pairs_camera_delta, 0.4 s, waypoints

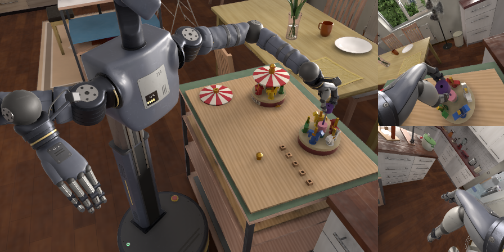R -241 141 720, 5 74 67, 76 40 -51, 96, tips 15 -12 123, 21 106 124, 4 106 125, -13 107 122, -28 104 102. L 574 -79 1282, 20 84 50, -79 45 -42, 31, tips 15 -22 124, 24 -67 125, 6 -69 125, -10 -43 56, -22 -42 51. Base. Camera 1903, -5 -74 -67

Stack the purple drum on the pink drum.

R: position x=+0 y=+0 z=+0 | L: position x=+0 y=+3 z=+3 rotation rx=+0.0 ry=+0.0 rz=-0.1 grip=-15 thumb thumb_x=+1 thumb_y=-17 thumb_z=-4 index index_x=-2 index_y=+9 index_z=-2 middle middle_x=+0 middle_y=+9 middle_z=-3 ring ring_x=+0 ring_y=+0 ring_z=+0 little little_x=+1 little_y=+1 little_z=+1 | base forward=+0 left=+0 turn_left=+0.0
